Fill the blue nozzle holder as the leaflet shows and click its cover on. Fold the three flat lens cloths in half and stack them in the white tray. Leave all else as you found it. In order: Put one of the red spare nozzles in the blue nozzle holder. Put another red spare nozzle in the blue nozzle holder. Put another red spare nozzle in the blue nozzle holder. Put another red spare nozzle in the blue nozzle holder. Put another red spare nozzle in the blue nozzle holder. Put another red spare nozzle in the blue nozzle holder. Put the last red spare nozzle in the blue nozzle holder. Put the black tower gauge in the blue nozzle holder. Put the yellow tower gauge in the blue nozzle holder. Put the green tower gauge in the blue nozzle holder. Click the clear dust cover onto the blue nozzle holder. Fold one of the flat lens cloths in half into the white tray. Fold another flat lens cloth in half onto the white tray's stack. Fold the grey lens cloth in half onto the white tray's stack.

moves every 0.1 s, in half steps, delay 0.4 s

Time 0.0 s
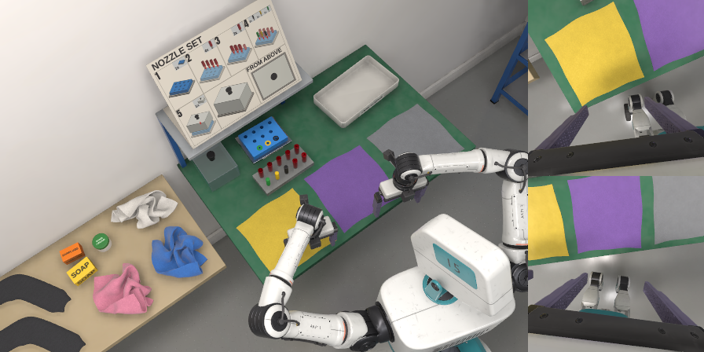C562 R568898427500600500595500532128e642843431 L500908397500600500595500532128e472839327

hold
B500500496
B500500486
B500500473
R502500501 L502500501 B500500459
B500500448
B500500439
R503500499 L502500501 B500500432
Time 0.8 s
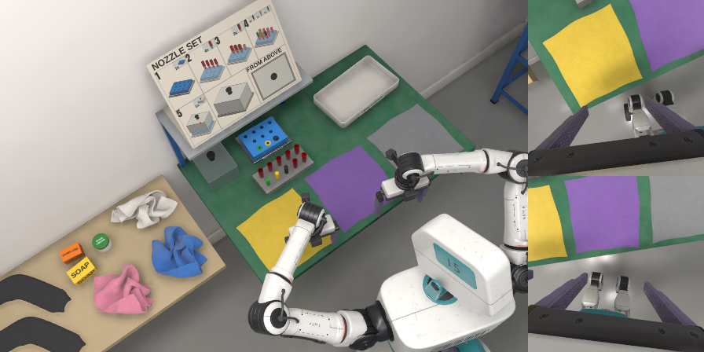C562 R572898428500600500596500528128e646843428 L502908400500600500596500528128e472839332

B500500427
B500500426
B500500427
B500500430
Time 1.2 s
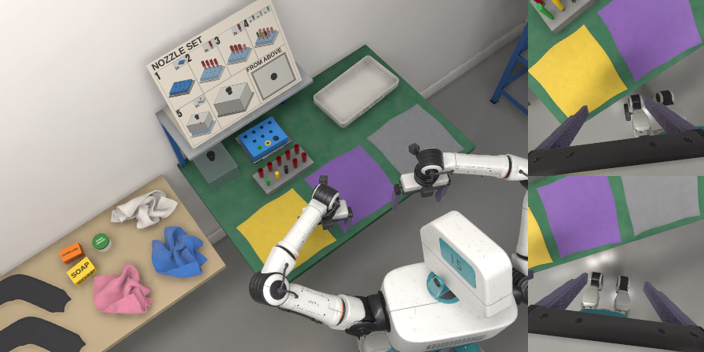C562 R586898430500600500599500513128e657843421 L513908413500600500599500514128e472839347

B500500436
B500500445
B500500456
R498500502 L498500500 B500500469
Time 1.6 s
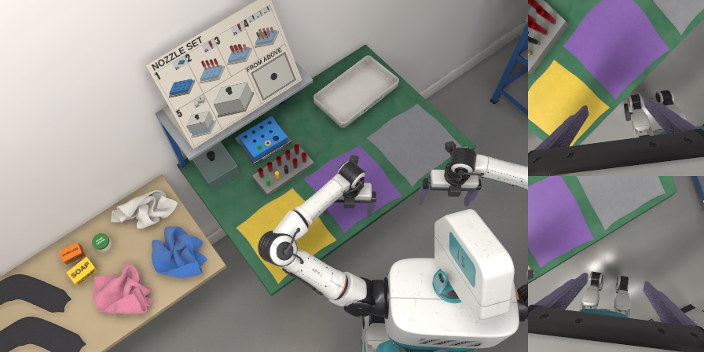C562 R609898428500600500599500488128e678843400 L535908431500600500599500488128e480839380

B500500482
B502500494
R498500500 L498500500 B509500500
B521500501
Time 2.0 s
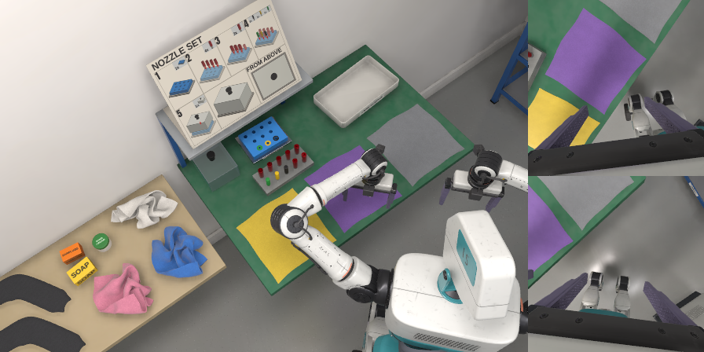C562 R622898425500600500597500475128e686843388 L549908438500600500597500475128e487839395

B533500500
B544500500
B553500500
B559500501
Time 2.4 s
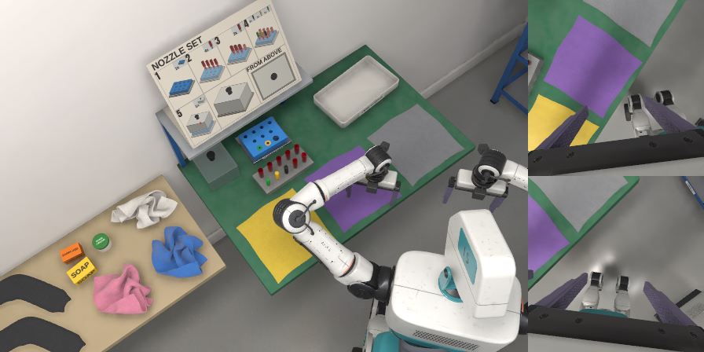C562 R623898429500600500597500474128e687843391 L550908442500600500597500474128e488839400

B563500501
B564500500
B563500500
B559500500
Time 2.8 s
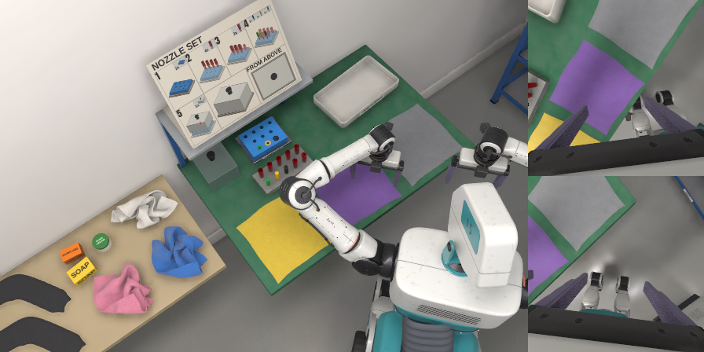C562 R628898447500600500597500474128e691843405 L555908460500600500597500474128e492839415

B553500501
B545500501
B535500500
B523500500
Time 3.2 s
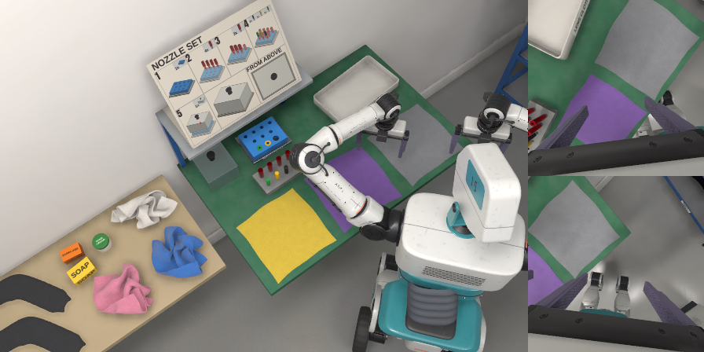C562 R636898477500600500597500474128e700843439 L563908490500600500597500474128e501839448

B511500500
B502500504
B499500511
B499500522
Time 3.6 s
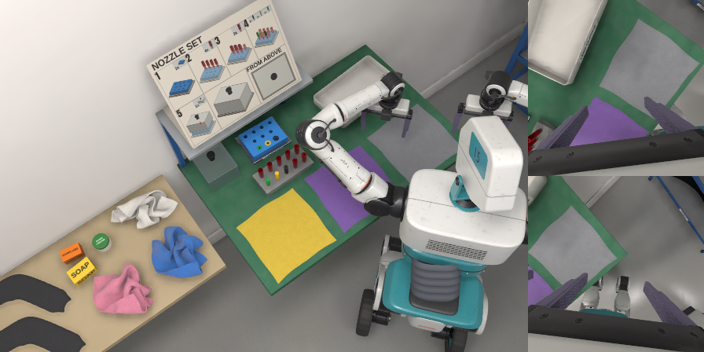C562 R641899493500600500597500474128e704843454 L567909506500600500597500474128e505839463

B500500533
L498500500 B501500543
R498500500 B501500551
L498500500 B500500559
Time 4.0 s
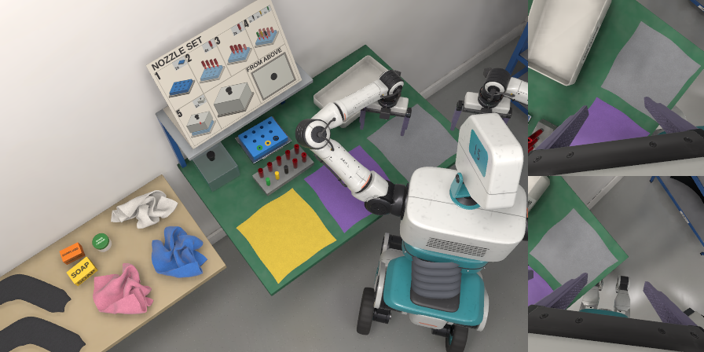C562 R639898493500600500597500476128e704843456 L565908505500600500597500476128e504839462

B500500565
B500500571
B500500575
B500500578
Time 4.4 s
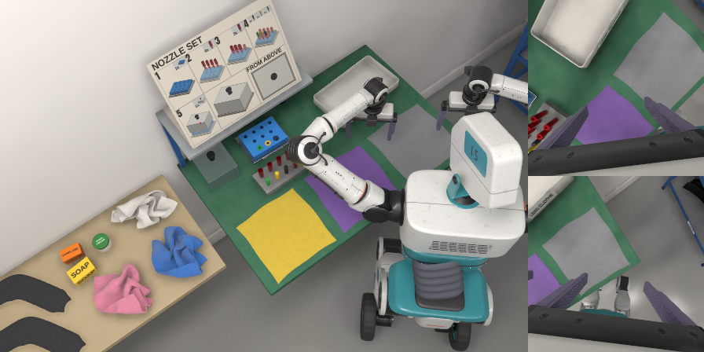C562 R626898497500600500599500490128e696843467 L551908498500600500599500490128e498839448

R498500499 L499500497 B500500579
B500500579
L500500500 B500500577
B500500574
